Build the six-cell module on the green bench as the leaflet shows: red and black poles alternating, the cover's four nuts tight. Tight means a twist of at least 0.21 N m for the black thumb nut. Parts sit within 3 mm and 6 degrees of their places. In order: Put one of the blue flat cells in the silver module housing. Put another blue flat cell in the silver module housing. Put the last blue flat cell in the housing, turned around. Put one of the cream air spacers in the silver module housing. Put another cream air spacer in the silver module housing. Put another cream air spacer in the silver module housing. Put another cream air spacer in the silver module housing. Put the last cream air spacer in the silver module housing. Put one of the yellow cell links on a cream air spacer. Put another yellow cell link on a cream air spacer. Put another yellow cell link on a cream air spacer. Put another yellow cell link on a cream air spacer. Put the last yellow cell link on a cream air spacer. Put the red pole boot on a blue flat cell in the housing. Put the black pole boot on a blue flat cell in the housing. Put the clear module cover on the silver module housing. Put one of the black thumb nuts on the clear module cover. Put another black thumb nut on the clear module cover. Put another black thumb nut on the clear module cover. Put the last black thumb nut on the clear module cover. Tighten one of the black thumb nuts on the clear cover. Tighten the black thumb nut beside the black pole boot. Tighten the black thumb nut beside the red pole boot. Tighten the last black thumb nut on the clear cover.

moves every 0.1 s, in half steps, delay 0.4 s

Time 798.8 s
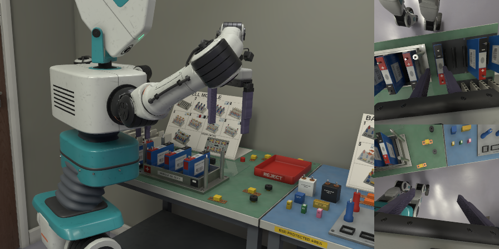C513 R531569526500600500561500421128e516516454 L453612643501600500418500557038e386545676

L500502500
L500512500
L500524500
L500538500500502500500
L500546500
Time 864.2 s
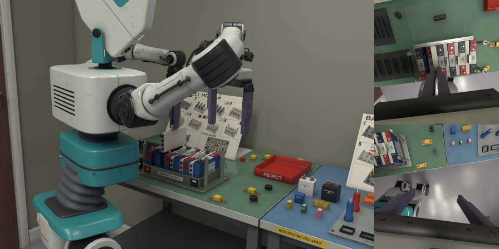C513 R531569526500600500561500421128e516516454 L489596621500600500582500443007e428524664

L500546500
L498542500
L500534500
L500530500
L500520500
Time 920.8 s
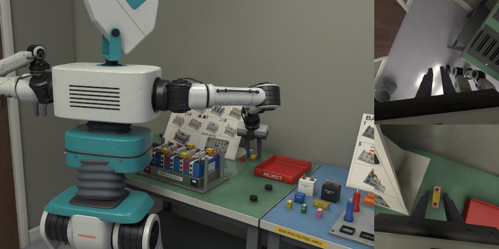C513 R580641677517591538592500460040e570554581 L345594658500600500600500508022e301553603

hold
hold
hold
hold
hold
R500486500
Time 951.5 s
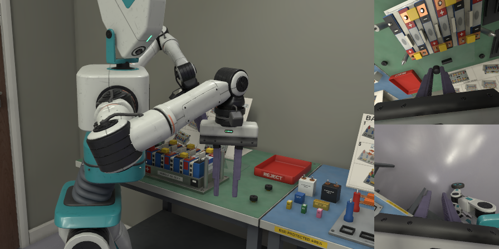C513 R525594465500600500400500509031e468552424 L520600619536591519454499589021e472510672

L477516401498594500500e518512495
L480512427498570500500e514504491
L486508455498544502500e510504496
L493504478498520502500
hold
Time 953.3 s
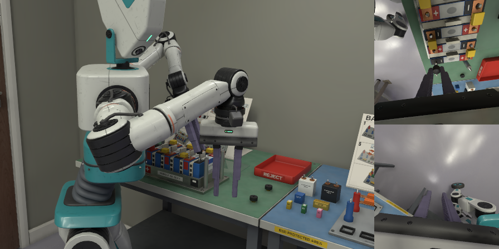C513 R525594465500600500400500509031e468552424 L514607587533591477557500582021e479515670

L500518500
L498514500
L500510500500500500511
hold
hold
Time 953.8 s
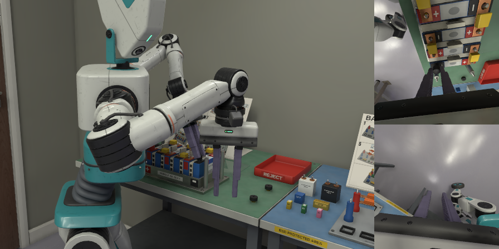C513 R525594465500600500400500509031e468552424 L514613587533591477557500582021e482518669

hold
hold
hold
hold
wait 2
L500500500
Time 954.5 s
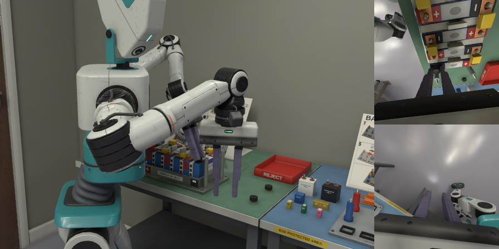C513 R525594465500600500400500509031e468552424 L514614587533591476557500582021e482518669

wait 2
L500490500
L498474500
L500452500e474478509
L500434500e465474512
L500426500e460472510
L500430500
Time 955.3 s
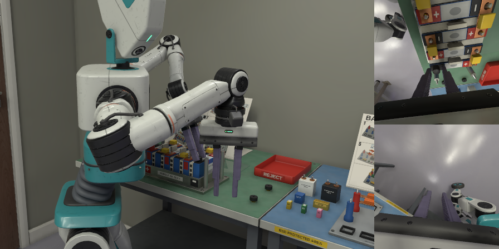C513 R525594465500600500400500509031e468552424 L514613587533591477557500582032e481516669

L500448500
L500468500
L502486500
L502496500
hold
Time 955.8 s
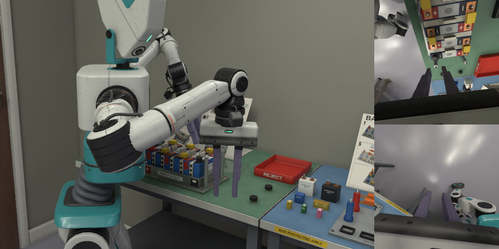C513 R525594465500600500400500509031e468552424 L514594587533591477557500582032e471510672

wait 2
L502500506500498500500
L507498514502496498500
L511496523506494498500
L514496535508490498500e484488503
L518494545508486496500e474484503
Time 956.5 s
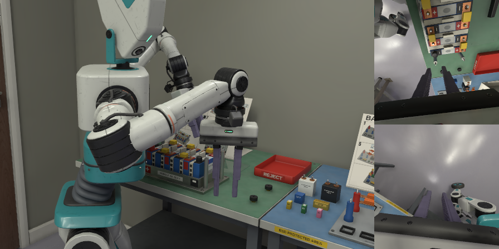C513 R525594465500600500400500509031e468552424 L514592587533591477557500582032e470509672

L519490553508484496500e470484505
L521486563510482496500e466486508
L522484573512478495500e460484506
L520480583512476495500e454484506
L516476589512472495500e450484508
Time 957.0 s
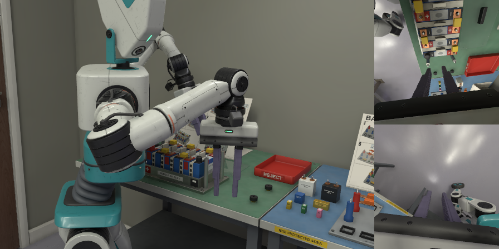C513 R525594465500600500400500509031e468552424 L519590598538591486548493588032e465507674

L511472596512470493500e446486509
L505470600510468494500e442490509
L499468604510466496500e440494509
L493468606508464496500e438498507
L483470605506464496500e434502509
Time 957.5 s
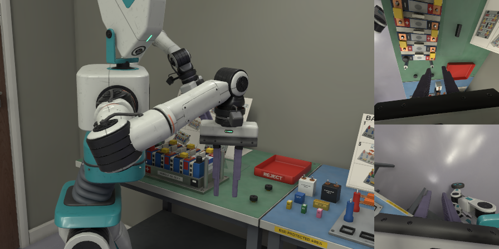C513 R525594465500600500400500509031e468552424 L523585619543590503528484595032e451504677

L475472603504464496500e434506509
L467474600502464498500e434512509
L460480594498462498500e436518509
L456486588496464498500e440524509
L452492580494466500500e444530511
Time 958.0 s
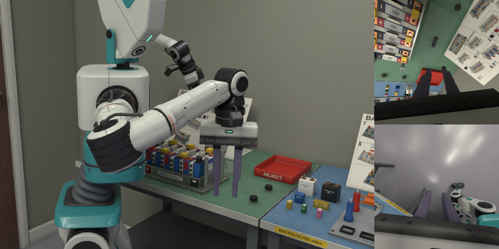C513 R525594465500600500400500509031e468552424 L521577647543588522496478597032e433505680

L449500571490468502500e448536510
L449508559488470503500e454540510
L450514548488472505500e461542512
L452520540486476505500e467546512
L455524530484478507500e473546511
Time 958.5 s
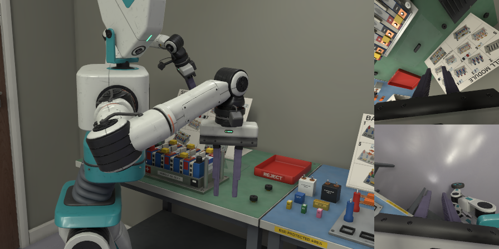C513 R525594465500600500400500509031e468552424 L509573671536589530464483592032e416514684

L461528520484482507500e483548513
L467530512484486507500e489550513
L470530505484488509500e497550514
L476530499486492509500e505548514
L482528495486496509500e511546514
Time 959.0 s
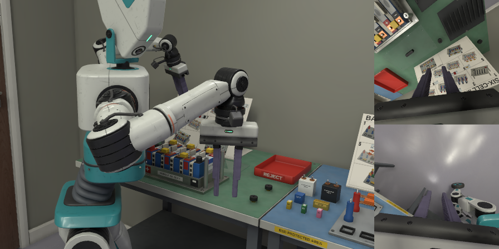C513 R525594465500600500400500509031e468552424 L497578682526594523445495583032e407528688

L486524493488498511500e511540514
L488522491488498511500e515534511
L491520488490500510500e519536513
L493518486492502508500e521532511
L495514488494502508500e520524509
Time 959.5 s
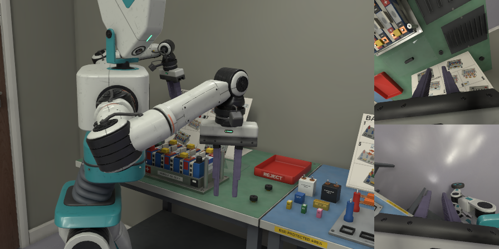C513 R525594465500600500400500509031e468552424 L490586682518598511438502579032e408540691

L495512488494504510500e520520509
L498510490494504508500e520514507
L498506492496504508500e518512507
L498504492498504506500e518508505
L498504492498502506500e516506505
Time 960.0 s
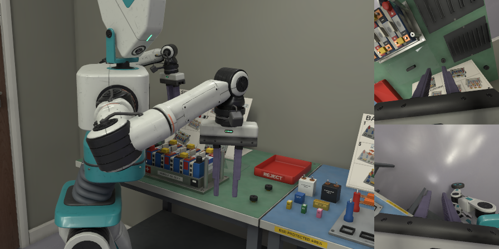C513 R525594465500600500400500509031e468552424 L488591679508600502440503580032e413548693

L498502496498502506500e514506503
L500502498500502504500e512504505
L500502496500502504500e508504502
L498500498500502502500e506500504
Le502502500
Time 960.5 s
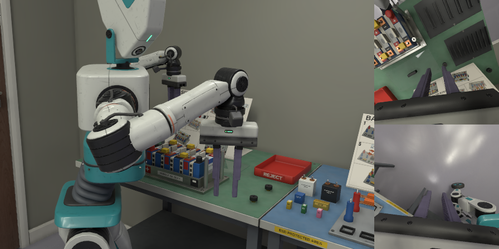C513 R525594465500600500400500509031e468552424 L487592677502600500442501581032e417550695

L500500500
hold
hold
hold
L510508496500488500504
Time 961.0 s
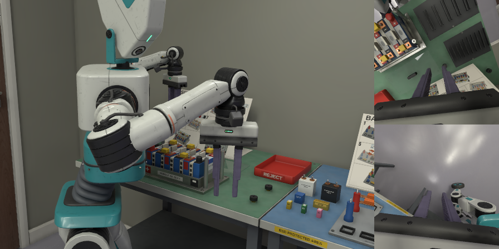C513 R525594465500600500400500509031e468552424 L487593677500600500443500582032e419551695

L521516489500470500500
L539530480500446500500
L553542471500426500500
L562548467500414500500
L566550467500408500500
L566550467500406498500e566510501
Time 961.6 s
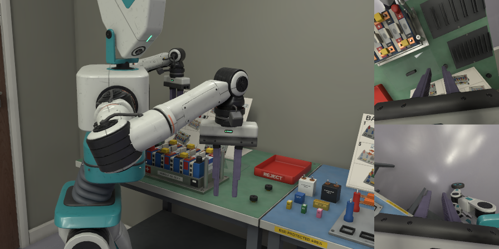C513 R525594465500600500400500509031e468552424 L492596674500600500425500566036e423551696

L564550465500406498500e566506497
L564550465500406498500
L566550467500406498500
L565550469500408498500
L559544471500416498500
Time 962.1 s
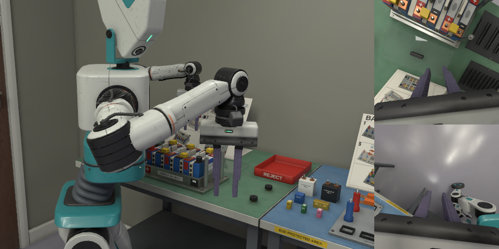C513 R525594465500600500400500509031e468552424 L510610665499600500401499486036e443554696

L543532478500438498500
L527520487500462498500
L512510493500482498500
hold
hold
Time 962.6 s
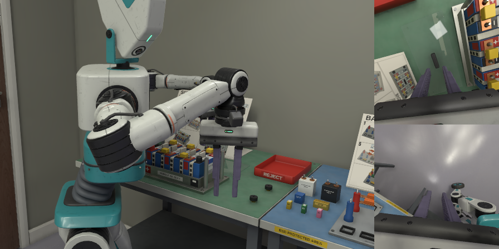C513 R525594465500600500400500509031e468552424 L526623657499600500440499420036e460559692

hold
hold
L500526500
L500552498
L498560498
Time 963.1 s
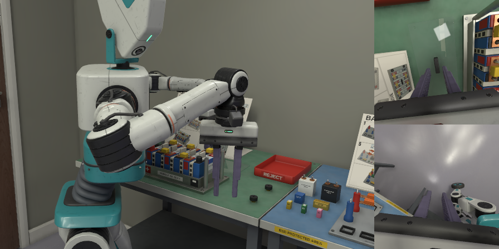C513 R525594465500600500400500509031e468552424 L527624656500600500446500416036e461560691

L500552500502500500500
L500540500
L500530500
L500520502
L500512500
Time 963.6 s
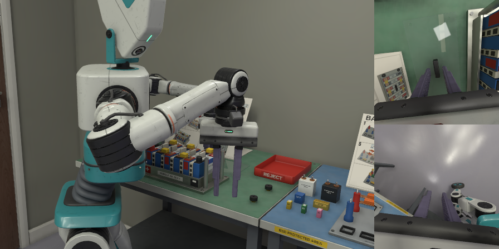C513 R525594465500600500400500509031e468552424 L527636656500600500446500416036e461563691

hold
hold
L500500500500500500464
hold
hold
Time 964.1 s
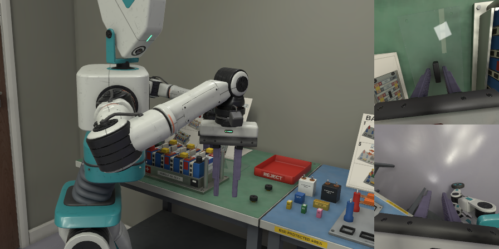C513 R525594465500600500400500509031e468552424 L527641656500600500446500416036e461565690

hold
hold
hold
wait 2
L500482500
L498462498
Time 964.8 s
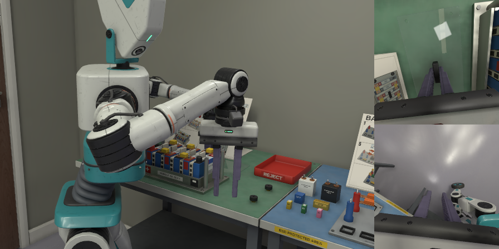C513 R525594465500600500400500509031e468552424 L527641656500600500446500416016e461565690

L496430490e500470504
L489406484
L487394481
L487394479
L483398473498502500500
L474406463
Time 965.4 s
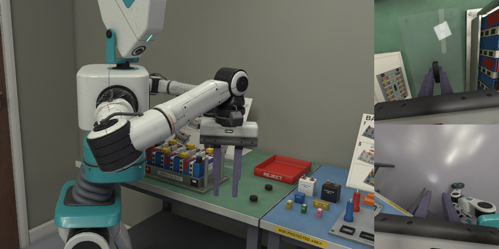C513 R525594465500600500400500509031e468552424 L525624653500600501446501416016e461560691

L459436442500502500500
L448468420
L442488411500504502500
L440492411
L440494411498504502500e535488484
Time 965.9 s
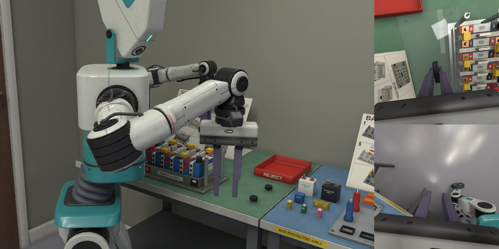C513 R525594465500600500400500509031e468552424 L519602644501600500445500416016e463553691

L444494417
L457496436
L472498457498502500500
L487498479
hold
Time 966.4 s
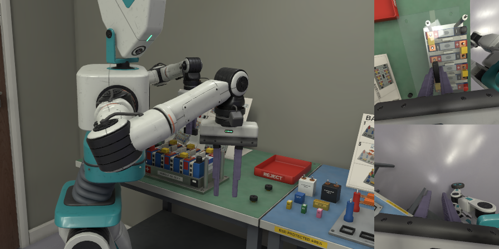C513 R525594465500600500400500509031e468552424 L501600619500600501443501418016e472550686

L500498498
hold
L500502500
L500516500
L498530498
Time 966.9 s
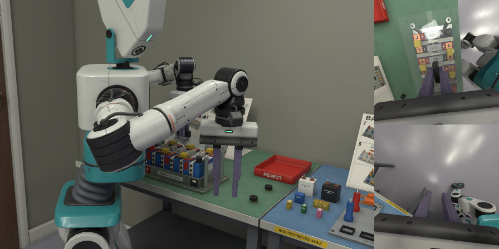C513 R525594465500600500400500509031e468552424 L499600615500600500443500418016e476550684

L498532498
L500524500
L500518500
L500516500500500500500
L500512500
L500510500500500500514
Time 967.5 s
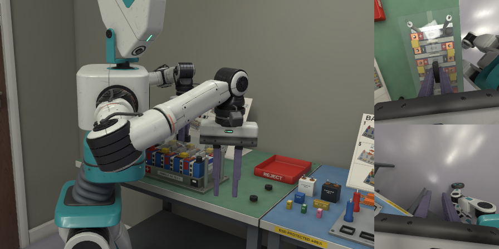C513 R525594465500600500400500509031e468552424 L499607615500600500443500418016e475553685

hold
hold
hold
hold
hold
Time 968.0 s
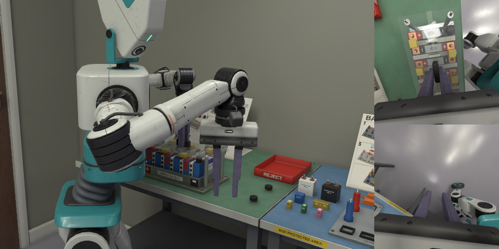C513 R525594465500600500400500509031e468552424 L499610615500600500443500418022e475555685

hold
L500484500
L500464502
L498438510
L497424526500500500514
L495446556500502500500
